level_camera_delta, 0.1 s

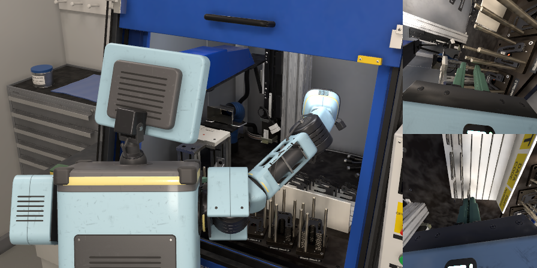R 363 889 1816, -8 99 10, -31 7 -95, 2. L 1 922 1663, 57 29 77, -8 95 -30, 19. Base. Camera 1083, -1 41 91, 100 2 0

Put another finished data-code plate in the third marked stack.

R439483518514473511498 L498452508489504498500 B500500500
